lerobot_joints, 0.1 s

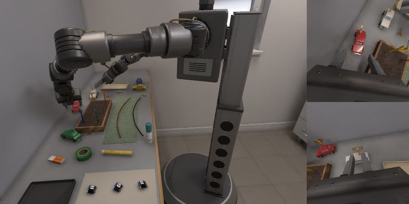R joints 65 13 -86 79 -19 -41 -93, 704 29 73, 73 39 -56, 48 -88 0, 21. L joints 93 39 -125 78 -23 13 -94, 677 274 65, 36 -45 -82, -78 -63 0, 64. Torso joints 750. Base. Camera -34 904 520, 32 -82 -48, -94 -34 -3
{"right_j1.pos": 65.2, "right_j2.pos": 13.4, "right_j3.pos": -85.8, "right_j4.pos": 78.6, "right_j5.pos": -19.1, "right_j6.pos": -40.7, "right_j7.pos": -92.6, "right_grip.pos": 19, "left_j1.pos": 93.2, "left_j2.pos": 39.1, "left_j3.pos": -124.9, "left_j4.pos": 77.9, "left_j5.pos": -22.9, "left_j6.pos": 13.4, "left_j7.pos": -93.6, "left_grip.pos": 58, "t1.pos": 749.9, "forward.pos": 0.0, "left.pos": 0.0, "turn_left.pos": 0.0}

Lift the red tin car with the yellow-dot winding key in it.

{"right_j1.pos": 68.2, "right_j2.pos": 14.9, "right_j3.pos": -82.3, "right_j4.pos": 84.8, "right_j5.pos": -30.8, "right_j6.pos": -38.6, "right_j7.pos": -88.9, "right_grip.pos": 19, "left_j1.pos": 93.1, "left_j2.pos": 39.1, "left_j3.pos": -124.9, "left_j4.pos": 77.8, "left_j5.pos": -22.8, "left_j6.pos": 13.5, "left_j7.pos": -93.7, "left_grip.pos": 58, "t1.pos": 750.0, "forward.pos": 0.0, "left.pos": 0.0, "turn_left.pos": 0.0}
